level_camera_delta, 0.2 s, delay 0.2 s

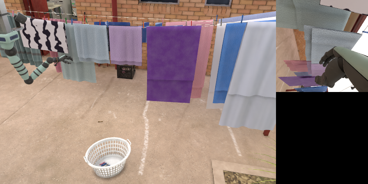R -805 1007 2352, 91 40 -6, 22 -38 90, 39, tips 15 20 125, 23 74 125, 5 74 125, -11 41 66, -27 37 60. Base. Camera 2068, 0 52 85, 100 -1 0

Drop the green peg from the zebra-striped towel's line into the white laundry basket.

R480412550501502485501t500500500i500500500m500500500r500500500l500500500 B500500500
